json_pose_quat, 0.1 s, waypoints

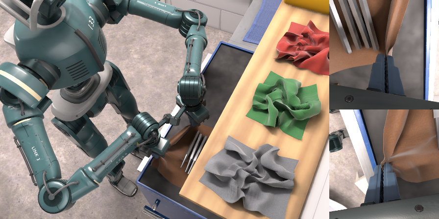R 407 -123 427, 0 -1 -100, 100 0 0, 2. L 474 29 458, 1 0 -100, -92 38 -1, 2. Base. Camera 736 -403 1417, -34 39 -86, 86 49 -12
{"right": {"position": [0.407, -0.123, 0.427], "rotation": [0.003, 0.707, 0.707, -0.001], "gripper": 0.002}, "left": {"position": [0.474, 0.029, 0.458], "rotation": [0.004, -0.555, 0.832, -0.001], "gripper": 0.002}, "base": [0.000, 0.000, 0.000]}

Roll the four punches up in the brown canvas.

{"right": {"gripper": 0.000}, "left": {"position": [0.434, 0.044, 0.458], "rotation": [0.003, -0.634, 0.773, 0.000], "gripper": 0.000}}
